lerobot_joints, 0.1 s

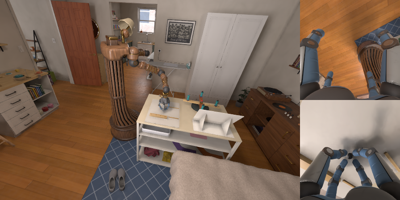R joints -4 68 108 115 -63 -85 -79, 334 -624 834, 0 0 -100, 79 -61 0, 31, tips 0 -25 179, 25 0 179, 0 25 179, -25 0 179. L joints 6 86 86 129 -90 -95 27, 250 665 1078, 0 0 -100, 95 -31 0, 195, tips 0 110 179, 110 0 179, 0 -110 179, -110 0 179. Torso joints 369. Base. Camera -456 -1722 1790, 40 75 -53, 90 -44 6
{"right_j1.pos": -3.6, "right_j2.pos": 67.5, "right_j3.pos": 108.2, "right_j4.pos": 114.6, "right_j5.pos": -62.8, "right_j6.pos": -84.6, "right_j7.pos": -78.6, "right_grip.pos": 16, "right_thumb_x.pos": 0.0, "right_thumb_y.pos": -25.2, "right_thumb_z.pos": 179.1, "right_index_x.pos": 25.1, "right_index_y.pos": -0.2, "right_index_z.pos": 178.9, "right_middle_x.pos": 0.4, "right_middle_y.pos": 25.1, "right_middle_z.pos": 178.6, "right_ring_x.pos": -25.0, "right_ring_y.pos": -0.1, "right_ring_z.pos": 178.8, "left_j1.pos": 5.9, "left_j2.pos": 86.4, "left_j3.pos": 85.7, "left_j4.pos": 129.0, "left_j5.pos": -89.7, "left_j6.pos": -94.9, "left_j7.pos": 27.2, "left_grip.pos": 100, "left_thumb_x.pos": 0.0, "left_thumb_y.pos": 109.7, "left_thumb_z.pos": 178.8, "left_index_x.pos": 109.8, "left_index_y.pos": 0.0, "left_index_z.pos": 178.8, "left_middle_x.pos": 0.0, "left_middle_y.pos": -109.8, "left_middle_z.pos": 178.8, "left_ring_x.pos": -109.8, "left_ring_y.pos": 0.0, "left_ring_z.pos": 178.8, "t1.pos": 368.6, "forward.pos": 0.0, "left.pos": 0.0, "turn_left.pos": 0.0}

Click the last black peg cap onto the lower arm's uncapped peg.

{"right_j1.pos": -3.7, "right_j2.pos": 67.1, "right_j3.pos": 108.6, "right_j4.pos": 114.2, "right_j5.pos": -62.2, "right_j6.pos": -84.2, "right_j7.pos": -78.3, "right_grip.pos": 16, "right_thumb_x.pos": 0.0, "right_thumb_y.pos": -25.3, "right_thumb_z.pos": 179.0, "right_index_x.pos": 25.4, "right_index_y.pos": -0.2, "right_index_z.pos": 179.1, "right_middle_x.pos": 0.3, "right_middle_y.pos": 25.5, "right_middle_z.pos": 178.7, "right_ring_x.pos": -25.4, "right_ring_y.pos": 0.0, "right_ring_z.pos": 178.9, "left_j1.pos": 5.9, "left_j2.pos": 86.4, "left_j3.pos": 85.7, "left_j4.pos": 129.0, "left_j5.pos": -89.7, "left_j6.pos": -94.9, "left_j7.pos": 27.3, "left_grip.pos": 100, "left_thumb_x.pos": 0.0, "left_thumb_y.pos": 109.7, "left_thumb_z.pos": 178.8, "left_index_x.pos": 109.8, "left_index_y.pos": 0.0, "left_index_z.pos": 178.8, "left_middle_x.pos": 0.0, "left_middle_y.pos": -109.8, "left_middle_z.pos": 178.8, "left_ring_x.pos": -109.8, "left_ring_y.pos": 0.0, "left_ring_z.pos": 178.8, "t1.pos": 368.6, "forward.pos": 0.0, "left.pos": 0.0, "turn_left.pos": 0.0}
